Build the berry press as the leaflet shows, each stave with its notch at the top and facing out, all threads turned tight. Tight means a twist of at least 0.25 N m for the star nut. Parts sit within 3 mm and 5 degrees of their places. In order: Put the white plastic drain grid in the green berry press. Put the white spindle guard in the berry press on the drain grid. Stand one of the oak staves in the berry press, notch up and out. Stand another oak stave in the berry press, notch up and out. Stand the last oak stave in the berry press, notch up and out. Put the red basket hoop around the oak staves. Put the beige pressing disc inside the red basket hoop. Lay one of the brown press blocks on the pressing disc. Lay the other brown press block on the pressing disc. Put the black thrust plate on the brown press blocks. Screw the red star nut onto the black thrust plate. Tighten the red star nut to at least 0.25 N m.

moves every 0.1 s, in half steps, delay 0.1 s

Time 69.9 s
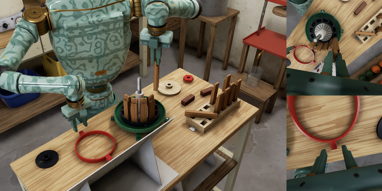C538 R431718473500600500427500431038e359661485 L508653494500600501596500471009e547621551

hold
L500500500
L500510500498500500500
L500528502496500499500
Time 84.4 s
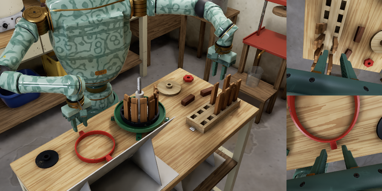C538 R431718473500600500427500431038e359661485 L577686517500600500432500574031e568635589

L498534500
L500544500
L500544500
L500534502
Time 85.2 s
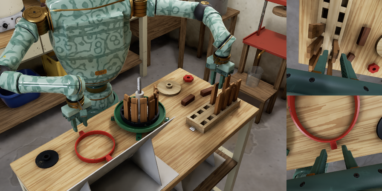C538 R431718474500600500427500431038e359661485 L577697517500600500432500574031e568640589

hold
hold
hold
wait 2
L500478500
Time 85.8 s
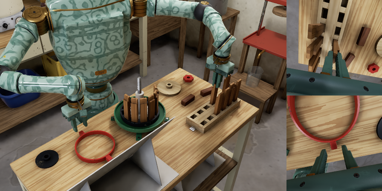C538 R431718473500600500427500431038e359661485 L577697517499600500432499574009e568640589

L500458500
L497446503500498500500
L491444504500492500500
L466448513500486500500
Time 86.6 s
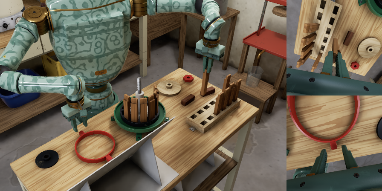C538 R431718474500600500427500431038e359661485 L562680523501600499421501561009e569633594

L382468540502470501500
L379466528503470503500e497464486
L378466514503468503500e493456463
L377466496500468502500
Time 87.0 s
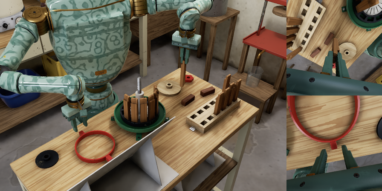C538 R431718474500600500427500431038e359661485 L538673529500600500409500542009e568627596

L379464479500468502500
L382464464500466502500
L385464453500466502500
L389466443500468502500
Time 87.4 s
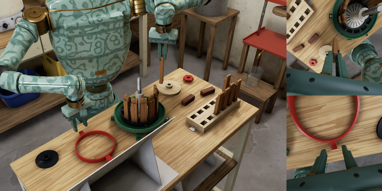C538 R431718474500600500427500431038e359661485 L514666524501600501402501519009e563616580

L394466438499468502500
L396468431498468500500
L399468426498470500500
L405468425498472500500
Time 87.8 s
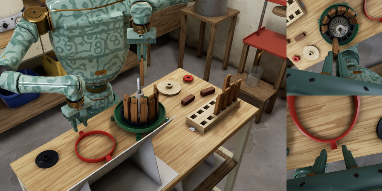C538 R431718474500600500427500431038e359661485 L492659511501600501400501496009e548605560

L414472431499474502500
L434478444496480501500
L455486462496486501500
L479492481
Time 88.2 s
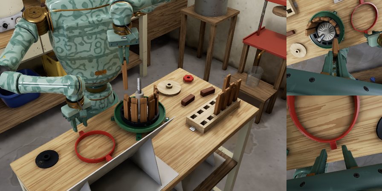C538 R431718473500600500427500431038e359661485 L477654497501600501402501480009e531598547

hold
hold
hold
L498520500502500501500
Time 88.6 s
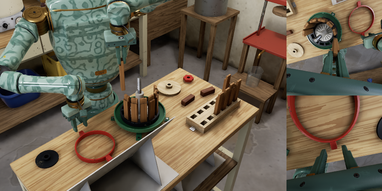C538 R431718473500600500427500431038e359661485 L476653496500600500402500478009e528598546

L498544500
L500574500500500502500
L500592500
L499602502
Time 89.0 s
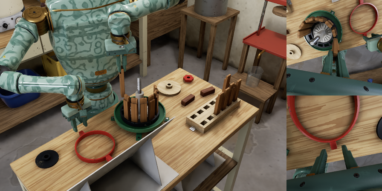C538 R431718473500600500427500431038e359661485 L475665496499600501402500478009e529602544

L499596502e513564478
L499574502e509552485
L500550502
L500536502
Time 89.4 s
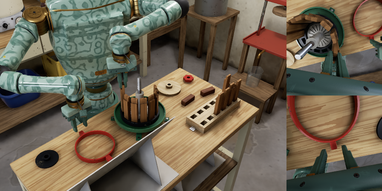C538 R431718473500600500427500431038e359661485 L475683496499600501402499478009e532615540

L500530500
L498530500
L499528502
L500518502
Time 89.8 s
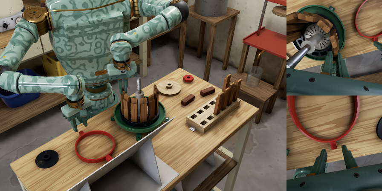C538 R431718473500600500427500431038e359661485 L475689496499600501402499478009e532619539

hold
hold
L500498500
hold
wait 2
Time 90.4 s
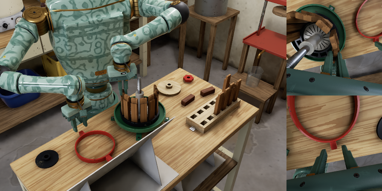C538 R431718473500600500427500431038e359661485 L475691496499600501402499478009e532620539

L499500502500500500517
hold
hold
L500498500
L500490500
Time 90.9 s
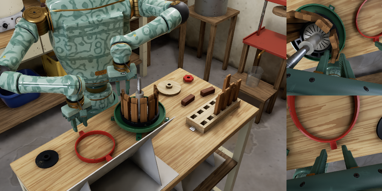C538 R431718473500600500427500431038e359661485 L475691496499600501402499478026e532620538

L500474500
L503448503500504500500
L508414506500514500500
L523396517500524500500
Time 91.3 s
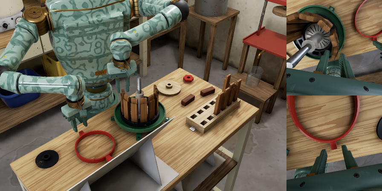C538 R431718473500600500427500431038e359661485 L475686496499600501402499479026e532617539

L550400533500530500500
L577424551502534500500
L597458564502534500500
L606488570502530500504
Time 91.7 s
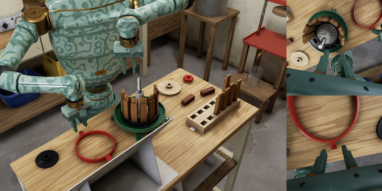C538 R431718473500600500427500431038e359661485 L485666502499600501400499499026e540608549

L611510571501526498500
L612520569501526498500
L613526564502526500500
L616528557502524500500
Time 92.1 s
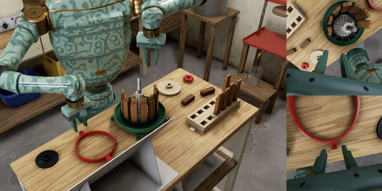C538 R431718473500600500427500431038e359661485 L507666516499600500402499520030e557613569

L620528550501524498500
L622528543501524498500
L626528534501524498500
L629528527501524498500
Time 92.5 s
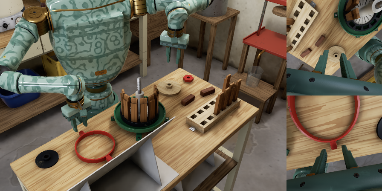C538 R431718474500600500427500431038e359661485 L531672527499600500407499537030e567623590

L629526521500524498500
L628528515500524500500
L631528510501524498500
L632528508501524498500
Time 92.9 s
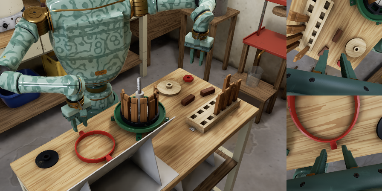C538 R431718474500600500427500431038e359661485 L557677531498600500415499552030e569630602

L630530507500526498500
L621532507500524498500
L601532508499520496500
L573534504499516496500
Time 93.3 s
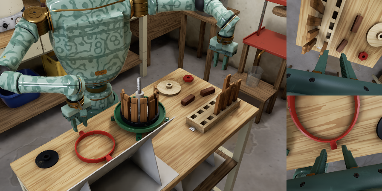C538 R431718474500600500427500431038e359661485 L584683532498600501426498567030e569634602

L538542503499512496500
L513548503500508498500
L502550501
L502540501
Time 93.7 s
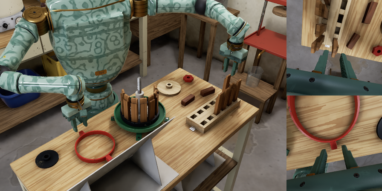C538 R431718473500600500427500431038e359661485 L593692533499600500432499573030e569637601

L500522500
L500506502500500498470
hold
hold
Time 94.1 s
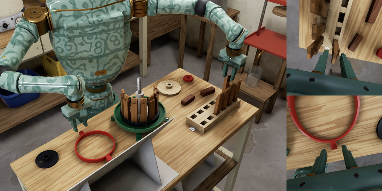C538 R431718473500600500427500431038e359661485 L594698533500600500432500574025e569639601

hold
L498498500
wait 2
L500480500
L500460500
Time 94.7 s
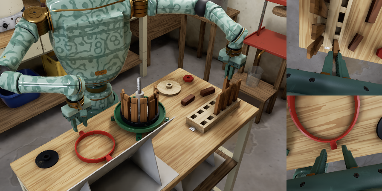C538 R431718474500600500427500431038e359661485 L594697533500600500432500574009e569639601

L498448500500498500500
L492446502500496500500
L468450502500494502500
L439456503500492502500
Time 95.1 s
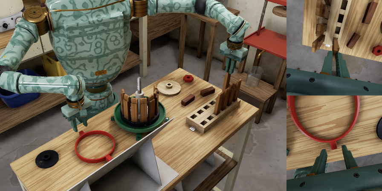C538 R431718474500600500427500431038e359661485 L593688533500600500431500573010e569636601

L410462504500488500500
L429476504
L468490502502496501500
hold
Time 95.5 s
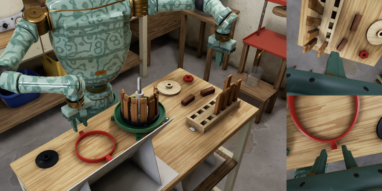C538 R431718474500600500427500431038e359661485 L579680533501600499427501568000e569634605

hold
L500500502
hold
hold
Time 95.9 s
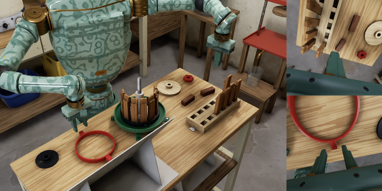C538 R431718474500600500427500431038e359661485 L578680533500600500426500568000e569634604

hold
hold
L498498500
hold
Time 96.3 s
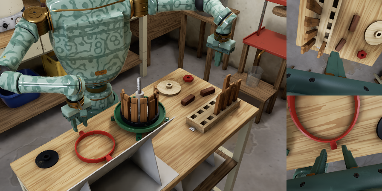C538 R431718473500600500427500431038e359661485 L579680533500600500426499568000e569634604

hold
L500498500500500500526
hold
hold
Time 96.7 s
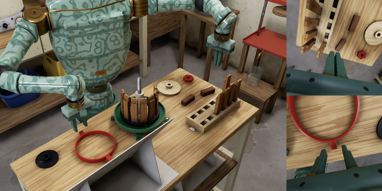C538 R431718474500600500427500431038e359661485 L578680533500600501426499568018e569634604

hold
L499492502
L499478502
L500468500
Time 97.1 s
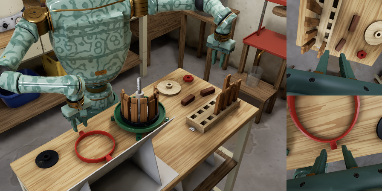C538 R431718473500600500427500431038e359661485 L578680533500600501426499568026e569633604

L502470500500502500500
L510484499
L527506501500504500500
L544528501500508500500
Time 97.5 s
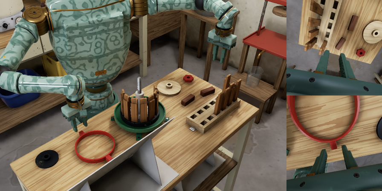C538 R431718473500600500427500431038e359661485 L579674533500600500427500568026e569632603

L558544500500508500500
L559546497500508498500
L545538499500506498500
L527524501500504498500
